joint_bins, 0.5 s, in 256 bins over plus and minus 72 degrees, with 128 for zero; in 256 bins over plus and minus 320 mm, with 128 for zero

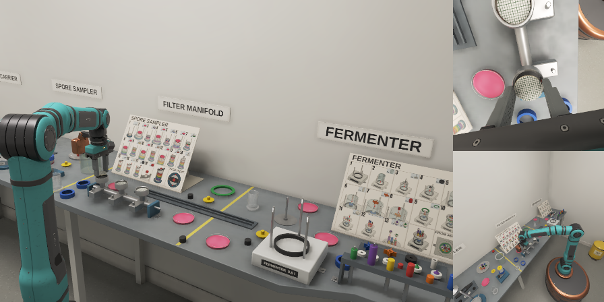R joints -50 -4 108 0 76 -63, 417 419 122, 0 0 -100, -92 -39 0, 42. Base. Camera -168 -1050 745, 62 72 -33, 76 -64 3

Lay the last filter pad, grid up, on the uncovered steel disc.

128 128 129 128 127 128 132 128 128 128
